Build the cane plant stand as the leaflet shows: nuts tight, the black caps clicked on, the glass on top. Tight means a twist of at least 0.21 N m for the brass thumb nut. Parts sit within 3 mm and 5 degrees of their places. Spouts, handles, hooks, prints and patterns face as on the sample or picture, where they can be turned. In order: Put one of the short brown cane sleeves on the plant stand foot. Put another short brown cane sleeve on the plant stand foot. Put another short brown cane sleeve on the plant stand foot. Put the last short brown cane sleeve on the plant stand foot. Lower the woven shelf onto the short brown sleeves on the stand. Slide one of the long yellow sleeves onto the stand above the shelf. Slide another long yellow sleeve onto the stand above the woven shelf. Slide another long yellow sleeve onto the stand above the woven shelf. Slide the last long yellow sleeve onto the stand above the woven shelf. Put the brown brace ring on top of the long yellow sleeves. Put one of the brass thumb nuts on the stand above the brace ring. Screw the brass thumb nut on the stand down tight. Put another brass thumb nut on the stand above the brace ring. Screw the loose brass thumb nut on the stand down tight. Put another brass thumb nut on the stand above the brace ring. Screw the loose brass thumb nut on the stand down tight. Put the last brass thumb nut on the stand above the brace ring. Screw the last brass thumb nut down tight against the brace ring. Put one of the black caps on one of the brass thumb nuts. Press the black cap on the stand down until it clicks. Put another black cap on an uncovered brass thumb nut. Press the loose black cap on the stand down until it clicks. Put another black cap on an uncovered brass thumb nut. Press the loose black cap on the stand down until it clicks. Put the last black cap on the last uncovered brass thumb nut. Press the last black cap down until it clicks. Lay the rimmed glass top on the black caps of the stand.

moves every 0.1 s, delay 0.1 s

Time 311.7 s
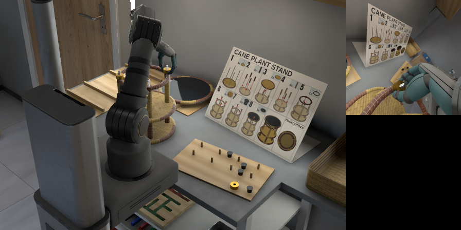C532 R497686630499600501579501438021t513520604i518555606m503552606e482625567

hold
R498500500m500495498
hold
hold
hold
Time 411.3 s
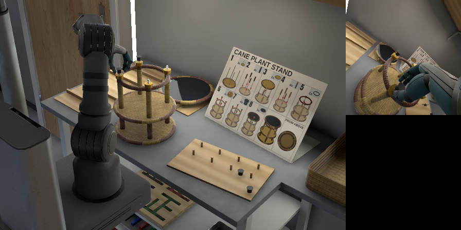C532 R455680620503600502589496545023t513521605i518557606m503557606e451616531

R501485499499500503500
R498488498
R495491496
R492495495
R490498494
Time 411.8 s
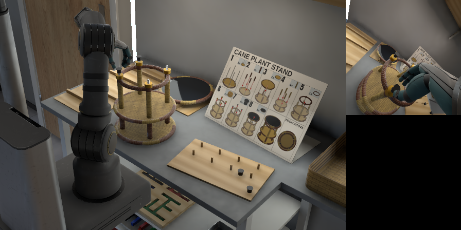C532 R454675620499600500589500545023t513521605i518557606m503557606e451615530

R492501495
R494504496
R498507497
R499509499
R501510499e504501503
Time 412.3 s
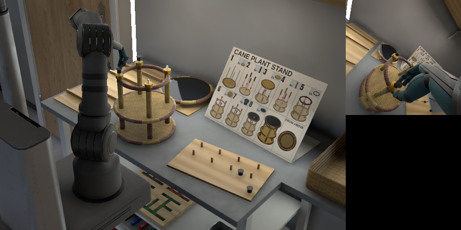C532 R451676618499600500589500545023t513521605i518557606m503557606e451615529

R501511499i500500499
R501513499m501500500
R501514499
R500514499i499501500m501502501
hold
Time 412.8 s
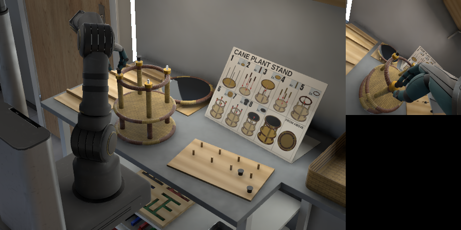C532 R451677618500600502589499545022t513521605i518557605m503556604e452615530

Ri499501501
Rm500502502
hold
Ri499501502m500503503
R500510500t500497500i499504502m500507503
R501501499i499505502m500508503
R504491498497501502500i499506501m500508502
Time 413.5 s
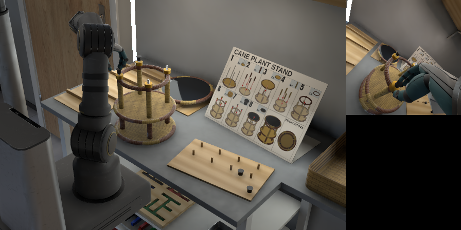C532 R451677618501600502589498545025t513520605i518558605m503557605e451615530

R518483490498507501500m500508502
R536478480499514501500i499504500
R554480467500521501500i500500499m500499499
R567488458500526501500i501498500m500496499
R575497453500529500500i501498500m500496499
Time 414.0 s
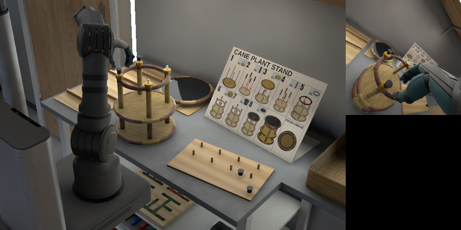C532 R458672614500600501593500536033t513518605i517563606m503565607e452613525

R578504451499530500500
R579510450499530500500
R579514451499530500500
R579517451500530500500
R578519451500531500500
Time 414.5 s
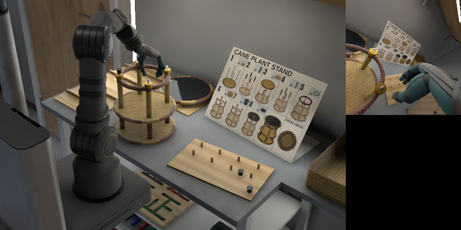C532 R487673596499600501600501499030t513518605i518561606m503561606e452611517

R577523451500531500500
R576526452500531500500
R575530453499531499500
R574534453499530499500
R573539454499530499500
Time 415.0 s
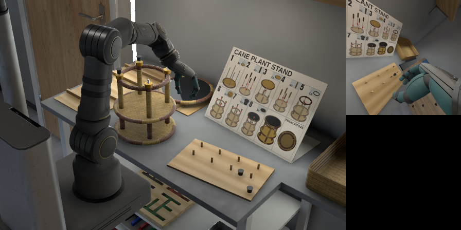C532 R515682578499600501592501460030t513518605i518561606m503561606e458612518

R570544456500530500500
R567550458500531500500
R563556460500531499500
R556564464500531499500
R549571469500530499500e553544525
